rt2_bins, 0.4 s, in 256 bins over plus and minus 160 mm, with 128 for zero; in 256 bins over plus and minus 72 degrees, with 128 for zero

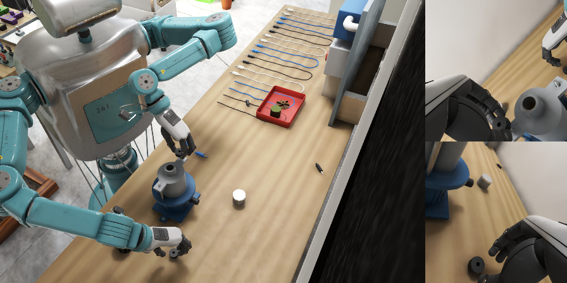R 628 -169 49, 0 0 -100, 49 87 0, 30, tips 15 24 124, 21 70 125, 4 70 125. L 478 9 195, 0 0 -100, -98 -19 0, 18, tips 15 -29 124, 21 -63 126, 4 -62 125. Camera 1016 -354 920, -50 46 -73, 70 71 -3

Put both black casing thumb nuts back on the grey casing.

0 123 134 108 128 128 128 198 128 132 128 128 124 128 128 124 128 128 128 115 128 128 128 247 128 128 128 128 128 128 128 128 128
